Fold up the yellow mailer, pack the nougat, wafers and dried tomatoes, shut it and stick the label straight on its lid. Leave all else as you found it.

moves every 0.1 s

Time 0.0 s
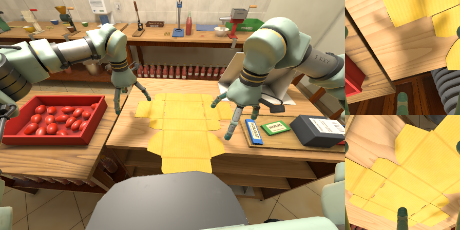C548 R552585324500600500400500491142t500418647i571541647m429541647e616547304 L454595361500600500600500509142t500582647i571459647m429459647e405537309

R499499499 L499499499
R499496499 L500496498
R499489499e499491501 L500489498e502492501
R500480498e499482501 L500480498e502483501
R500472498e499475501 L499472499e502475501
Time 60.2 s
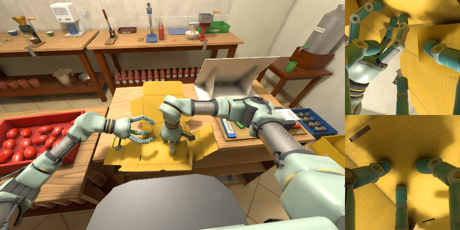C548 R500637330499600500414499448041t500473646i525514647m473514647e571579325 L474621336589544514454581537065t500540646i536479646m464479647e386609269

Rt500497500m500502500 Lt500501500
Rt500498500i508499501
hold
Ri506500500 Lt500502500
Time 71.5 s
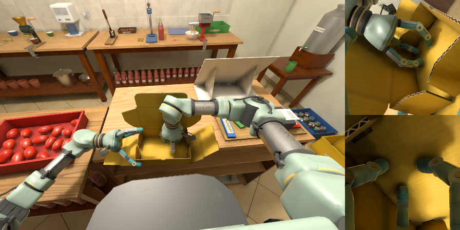C547 R500637330499600500415500447044t500470647i526515647m475515647e571579325 L468618323600504502500550413142t500592639i561464650m413450635e383613257

Rm487502502 L500500500500500500500t500491505i492505503m511507507
Rt500498500 Lt500491504i492505502m512508507
Lt500491504i491505501m513509508
Lt500490504i491505500m515510508
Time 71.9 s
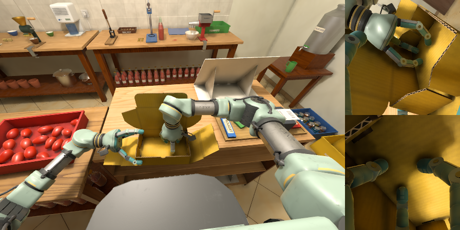C547 R500637330499600501415500447045t500470646i526515646m473515646e571579325 L468618323600504502500550414142t500586642i551470652m417452637e383613257

Rm488502503 Lt500490505i492505500m517511510
Lt500487506i492505499m519513511
Rt500494501i518513504m485505503 Lt500490504i499501499m515512509
R503509498t500485500i526517502m478509501 Lt501494503i508495499m510509507
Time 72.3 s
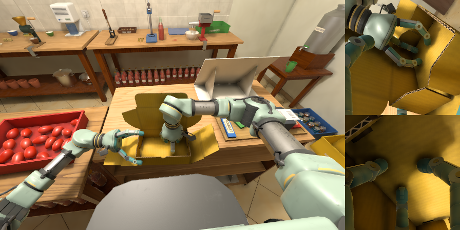C547 R500637330499600501415500447047t500468646i527515646m472515647e571579325 L468619323600504502500550413139t500586643i545475651m418451638e383613257

R503502496t500484500i528518501m476510500 L503498499t501497501i513492498m507508505
R503490493500501499500t500487500i529519501m478510500 Lt501498502i512493498m505507505
R502476491t500499500i524515500m487507499 Lt501497502i509495498m504506504
R503457490501504500500t500504500i505503499m506500500 Lt501497501i507496498m503505503
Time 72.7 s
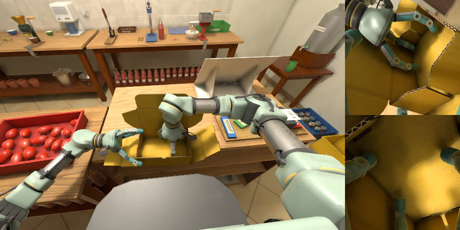C548 R501632327500600501414500448095t500454647i554533648m449525647e571576324 L468618322600504502500550413142t500590643i558466649m417452638e383613255

R506444488501507500500t500505500i487491499m513496500 Lt501497501i505497499m503504503
R515438486500512500500i483489499m513495500 Li504497499
R525439486500515501500t500502500i486491499m508497499 Lt500498501i503498499m503503502
R540446488499517504500t500501500m504499500
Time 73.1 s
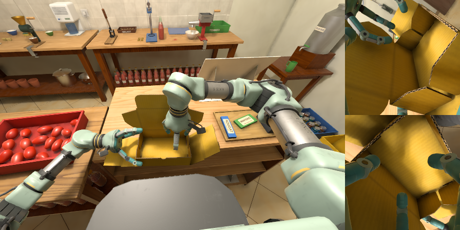C548 R507610323499600502407500462069t500458647i538522646m463521646e575564326 L468618322600503502500550413142t500590642i563463648m417452639e383613255

R552456490498517509500 Lt500498501i502499499
R565473494497516518500
R571489499496514525500 Lt500498501
R576499502496512529500
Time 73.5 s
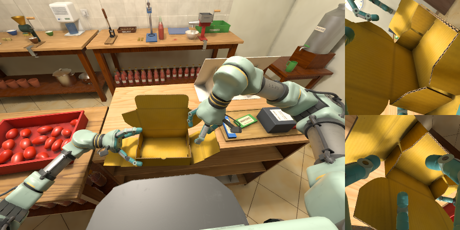C548 R529601322475597500405475481067t500459647i536521646m464521647e604566313 L468618322600504502500550413142t500590642i564463647m418452638e383613255

R575503503495511530500
R572509503494510530500
R567517504494509530500e560495404 Lt500498501
R556533505496506527500
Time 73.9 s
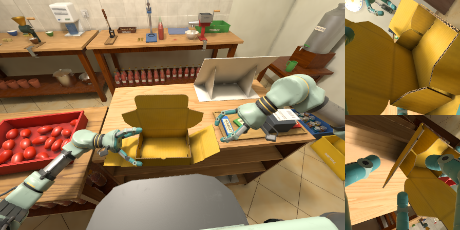C548 R554605323440580498420440495067t500459647i536521646m464521647e633573277 L468618322600504502500550413142t500590642i565463647m418452638e382613256

R542549505498504524500
R516554504499502518500
R492548502499501512500
R477532499500500506500
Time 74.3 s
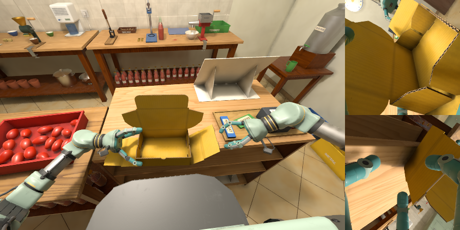C548 R558623325424565499435424498067t500459647i536521646m464521647e638575264 L468618322600504502500550413142t500590642i565463647m418452639e382613256

R474519498
R482508497
hold
hold
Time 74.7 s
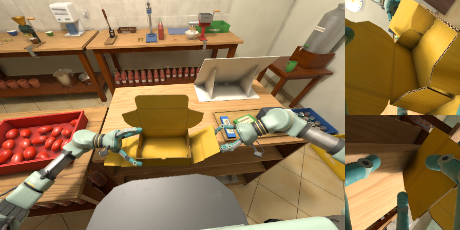C548 R553627324423564499436423498067t500459647i536521646m464521647e636581266 L468618322600504502500550413142t500590642i565463647m418452639e382613256

hold
hold
hold
R499498499
R499498498
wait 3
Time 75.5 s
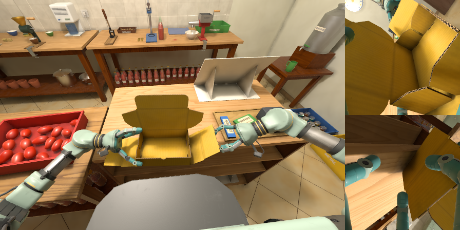C548 R553627324423564499436423498067t500459647i536521646m464521647e636581266 L468618322600504502500550413142t500590642i565463647m418452639e382613256

R494494499500500504500
R486490498499500509500
R476485498499500516500
R468481498499501520500
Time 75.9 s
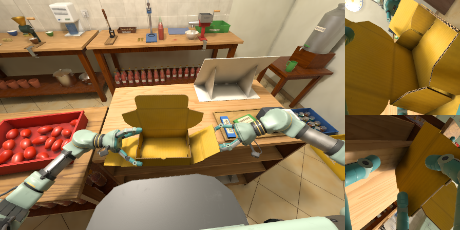C548 R548624324417556498444417499067t500459647i536521646m464521647e635583266 L468618322600504502500550413142t500590642i565463647m418452639e382613256

R463480498499501522500
R461482497499501522500
R460486497500500520500
R459490498500500517500
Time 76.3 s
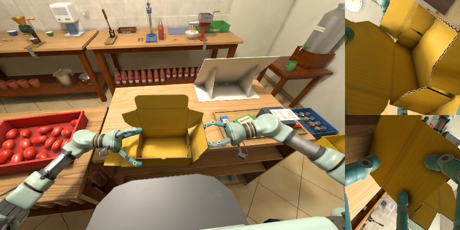C548 R534617324405532499468405500067t500459647i536521646m464521647e630594267 L468618322600504502500550413142t500590642i565463647m418452639e382613256

R461493498500500506500
R466496498500500494500
R473497498501500481500
R480499498501499471500
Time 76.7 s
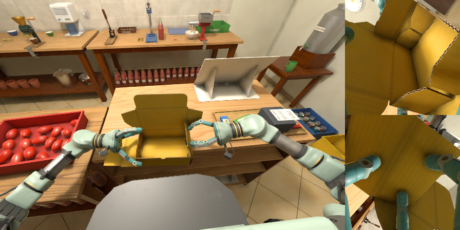C548 R521616323406534498466406500067t500459647i536521646m464520647e625597274 L468618322600504502500550413142t500591642i565463647m417452638e382613256

R484501498501500466500
R486504499501500464500
R487508499500500463500
R487510499500500463500m502499499
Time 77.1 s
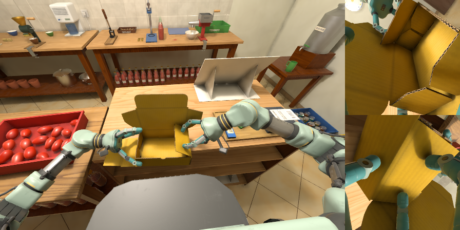C548 R516618323429571499429429498068t500459647i536521646m463522647e619587292 L468618322600504502500550413142t500591642i565463647m417452638e382613256

R488514499500501463500
R489519499501500463500
R492525499501500465500m501498500
R494529499501500469500i500499501
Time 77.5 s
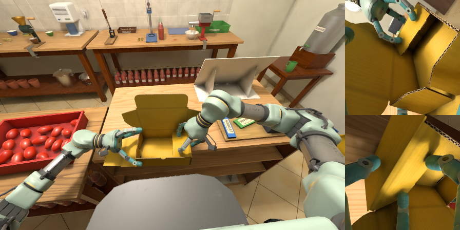C548 R513625323468595500405468498067t500459647i536522646m465521646e601579312 L468618322600504502500550413142t500591642i565463647m417452638e382613256

R497527498500500478500m500498501
R499521498500500487500
R501512499i499498500
R501505499
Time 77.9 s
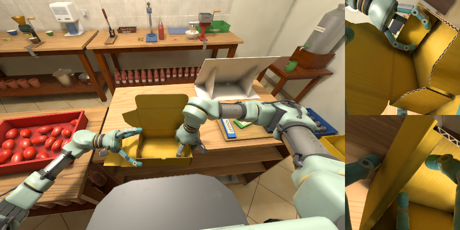C548 R513634323488599500401488498066t500459647i536521647m465521647e590578318 L468618322600504502500550413142t500591642i565463647m417452638e383613255

Rm500498500
hold
Rm499498500
Rt500504500i496497500m503497500
R500500500500500499500t500505500i495497500m504497500
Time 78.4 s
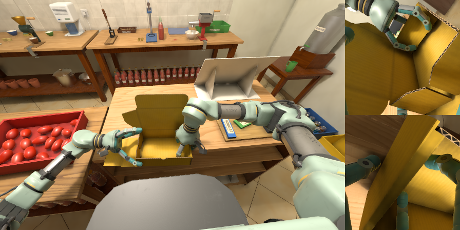C548 R513634323488599500401488498065t500460647i535520647m465520647e590578318 L468618322600504502500550413142t500591642i565463647m417452638e383613255

R500500501500499497500t500505500i495497500
R501500501t500505500i495497500m505498500
R502500500500499497500t500505500i495497500m505498500
Rt500499500i495497500m504497500
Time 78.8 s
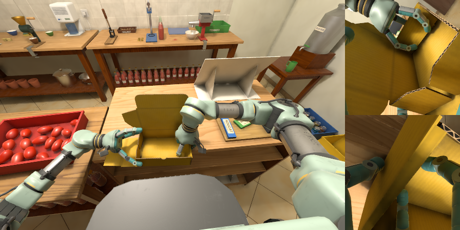C548 R513635324491600499400491498054t500465647i530518647m470518647e588577319 L468618322600504502500550413142t500591642i565463647m417452638e383613255

R502500500500500498500t500499500i494496499m504497500
R503500500i494496499m504497500
R503500499500500498500i494496499m505497500
R503500499m505497500
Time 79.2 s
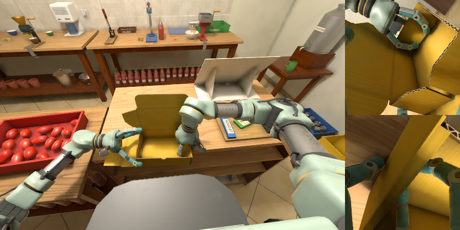C548 R514635324493600499400493498048t500464647i525515647m474515647e588577319 L468618322600504502500550413142t500591642i565463647m417452638e383613255

R503500499501500498500i495496500m505497500
Rm505497500
R503499500500500498500i495497500m505496500
Ri495496500m506496500
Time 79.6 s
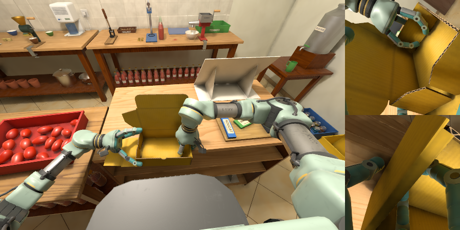C548 R514635324495600500400495497041t500464647i521513647m479513647e587576320 L468618322600504502500550413142t500591642i565463647m417451638e383613255

R503499500500500498500i494496499m506496499
R503499500i494496499m506496499
Ri494496499m506496499
R503499500500500499500m505496500
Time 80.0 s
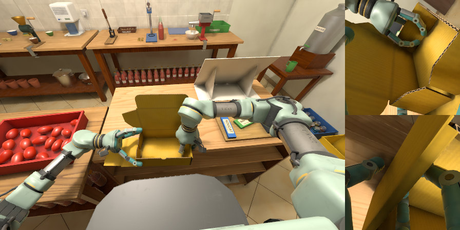C548 R515635324497600500400497497032t500464647i516510647m484510647e587575320 L468618322600504502500550413142t500591642i565463647m417451638e383613255

R503499500500500498500i495496500m505496500
R503499500i495496500m506496499
R502499500500500498500i495496500m507495499
Ri494496499m507496499
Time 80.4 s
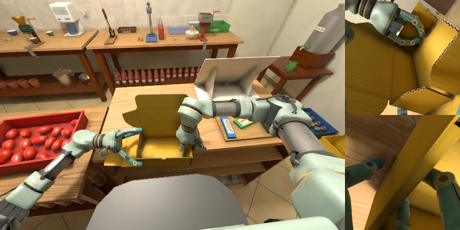C548 R516635325499600500400499498025t500464647i511507648m489507648e586575321 L468618322600504502500550413142t500591642i565463647m417451638e383613255

Ri494496499m501499499
Ri494496499
Rt500513497i485491490m516490490
Rt500525490i473483476m529482477
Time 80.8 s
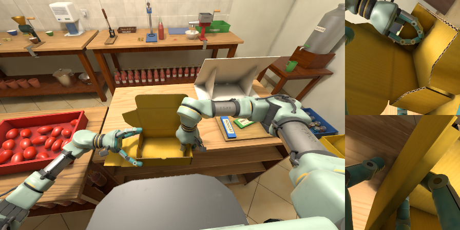C548 R516635325500600500400500498016t500467646i505504647m493504646e586574321 L468618322600504502500550413142t500590642i565463647m417451638e383613255

Rt500532484i466480463m537479464
Rt500522489i467485467m533484467
Rt500522489i465485467m535484467
hold
R501499499
Ri464485466m535484466
hold
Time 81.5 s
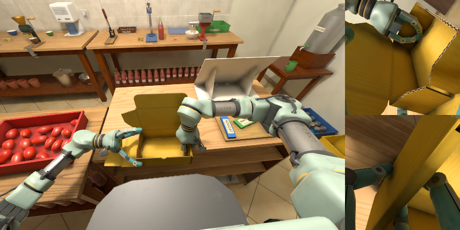C548 R516635325500600500400500498005t500478643i505498645m496498644e586574321 L468618322600504502500550413142t500590642i565463647m417451638e383613255

Rt500522488
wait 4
R502499499
hold
Ri464484465
hold
hold
R504499500 L503499499t500499500m501501501e504504501
R509499501500499500500m536484465 L508499500500499500500t500501500m500500501
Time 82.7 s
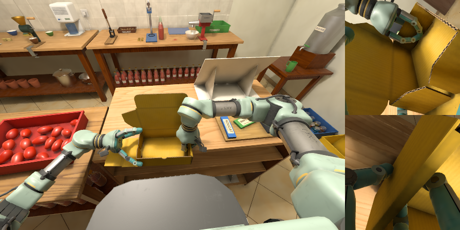C548 R516635325500600500400500498005t500479643i505498645m496498644e587574320 L468618322600503502500550413142t500590642i565463647m417451638e383614255

R518499503500498500500 L517499500500498500500t500502499i501499500m499499499
R526498506500497500500 L526498501500497500500t500503498i503498500m498499498
R531498507501497500500 L532498501501497500500t500504497i504498500m496498496
R531499508501497500500 L532498501501497500500t500506495i511494496m493496494
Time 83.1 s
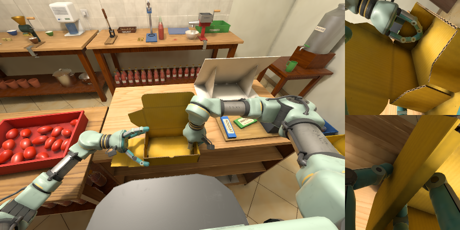C548 R524635327499600500400499495005t500478643i505498645m496498644e594573317 L476618323600503505503550413142t500594640i568461647m415450636e387617256

R525499506500497499500 L525498501500497500500t500513489i523487485m489495492
R517499504 L516499500t500514488i525485482
R508501502 L502499499500499501500t500510492i519489486
R502503501 L490497498500499502500
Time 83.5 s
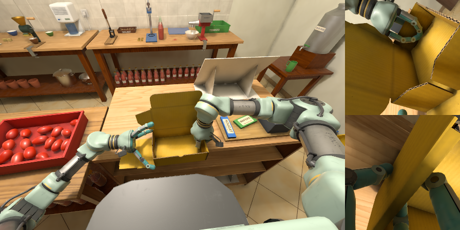C548 R531635329500600500400500492005t500478643i505497645m496498644e600572314 L483618323600503508505550413142t500608628i592446631m405445629e389619257

R500507502 L477495497500499504500
R500509502 L470494496500499505500
R500510503t500523488 L471494496500499505500
R500512503 L479496497
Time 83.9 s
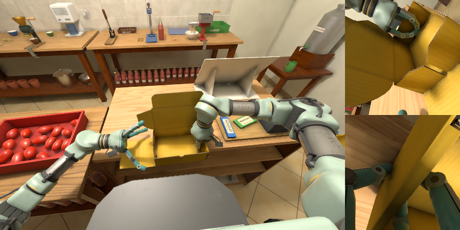C547 R532637330500600500400500492005t500478643i506497645m497498644e600572315 L473617323599509509504550414142t500610627i596444629m405445629e383614255

Rm535484466 L489498500
L496499501499500501500
hold
hold
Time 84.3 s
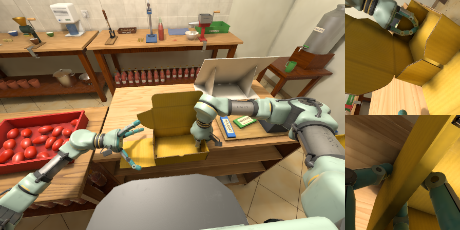C547 R532637331501600500400501492005t500478643i506497645m497498644e599573316 L470617323599511510503550413142t500610627i596444629m405445629e381612255

hold
R500510502 Lt500499500
Lt500496503i496502503m503502503
Lt500488511i489507510m511506510
Lt500479516i481511514m519511515
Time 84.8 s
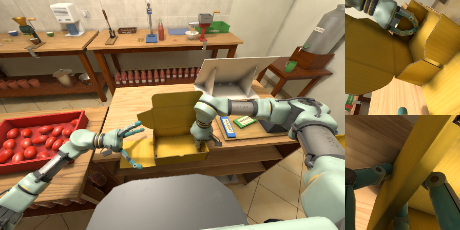C547 R532637331501600500400501493005t500478643i506497645m497498644e599573316 L470617323599511510503550413142t500602634i589448635m410448634e381612255

Lt500477516i480512514m521512515
Li485509509
Rm533484466
Ri464485465 Lt500498501
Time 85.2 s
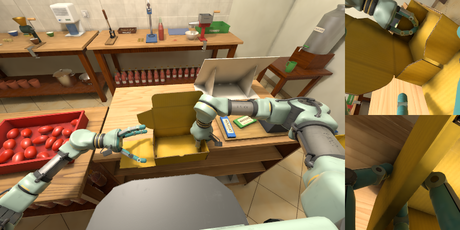C547 R532637331501600500400501493005t500478643i506497645m497498644e599573316 L470617323599511510503550413142t500582647i572459646m428458646e381612255

Ri465485465m532484466
Ri464485465 L501499499t500496499i495503500m505503500
Rm533484466 L500497494t500488500i489506501m511506500
L500495487i489506500m510506500
L499491477t500491500i490506500m509505500e491498480
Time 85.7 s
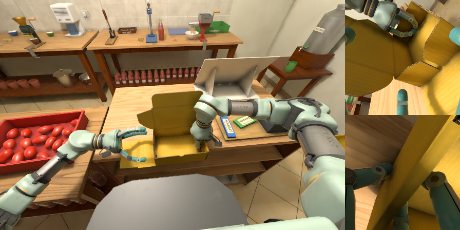C547 R532637331501600499400501493006t500478643i506497645m498498644e599573316 L470616321599511510503550413127t500572647i562464647m438464647e379611253

L497490470503500500500t500494500i491505500m509505500
Ri463486465 L491493472516498504500t500494500i490506500m509505500
Rm534484466 L486498477530497508500t500494500i490506500m509505500
L482502484542497513500t500493500i490506500m509506500
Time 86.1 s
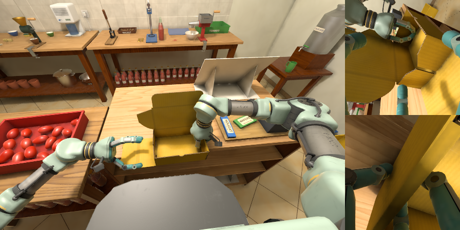C547 R532637331501600500400501493006t500478643i506497645m498498644e599573316 L467613311598513514502564424105t500564647i550471647m448470647e374609243

L480504486547497516500t500493500i490506500m510506500
L478507486549497517500t500492500i490506500m510506500
L478513482547497516500t500492500i495502500m510506500
L480523475537494509500t500491500i496502500m504502500e503499443
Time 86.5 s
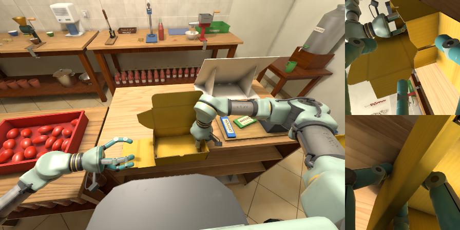C547 R532637331501600500400501493006t500478643i506497645m498498644e599573316 L459617306594520529488596474081t500554647i539477647m460477647e370604228

L483532468525491500500t500492500i497502500m504502500e518512433
L486539463515489492500t500490500i497502500
L488542462510489488500t500496499i492505498m509505498
L491543466507490487500t500498500i499501500m502501500
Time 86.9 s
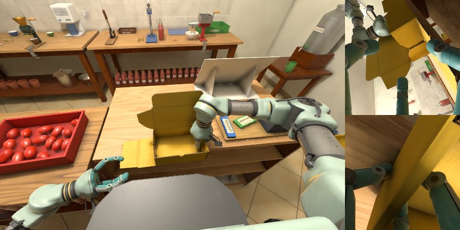C547 R532637331501600500400501493006t500478643i506497645m498498644e599573316 L452630294590506544495600498067t500543647i535480646m465480647e380611203

L494544474505491489500t500494499i494503499m506503499
R500510502500499501500 L498545485503493494500t500497500i503498501m497498501
L500544494502495498500t500499500
L502537499501496500500
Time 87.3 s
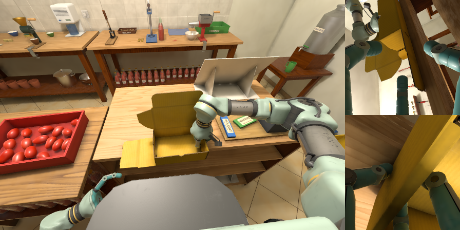C547 R532637332501600500400501492006t500478643i506497645m498498644e599573317 L450646287585494553505600503064t500540646i534480647m466480647e394619193

L502528501
L502515501
L501506502499499500500
L502500508499497500500
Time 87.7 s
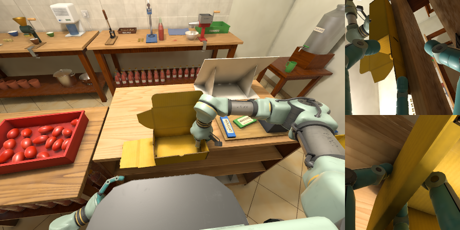C547 R532637331501600500400501492006t500478643i506497645m498498644e599573316 L451653287584494555505600504067t500541647i536479647m464479647e398622194

L503499517499494500500
L506497528500490500500
L507497536500487500500e524517505
L507497534500487500500
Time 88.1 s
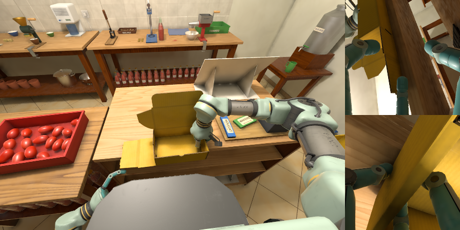C547 R532637331501600500400501492006t500478643i506497645m498498644e599573316 L452653296577494563505600504067t500541647i536479647m464479647e403626196

L505498527499489501500
L503498516
hold
L501500501500499500500
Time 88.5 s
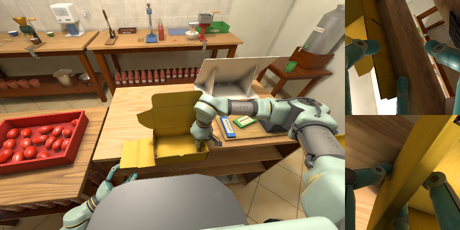C547 R531637331501600500400501492006t500478643i506497645m498498644e599573316 L453652303571495571504600504067t500541647i536479647m464479647e407629197

L501500500
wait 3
L500500501
hold
hold
L500500501
hold
hold
